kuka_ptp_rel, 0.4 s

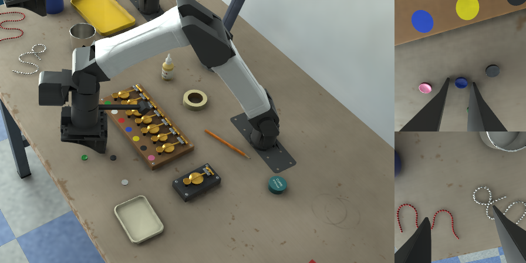R joints 0 26 75 81 90 1, 399 -296 835, -1 1 -100, 1 100 1, 75. L joints 23 35 84 56 90 0, 422 144 733, 9 -4 -100, 40 92 0, 26. Camera 713 864 1676, -41 -52 -75, -85 52 10

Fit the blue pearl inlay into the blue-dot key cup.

L: PTP_REL {A1 0.12, A2 0.02, A3 -0.05, A4 0.03, A5 0.21, A6 -0.02}
L: GRIP(10.9)
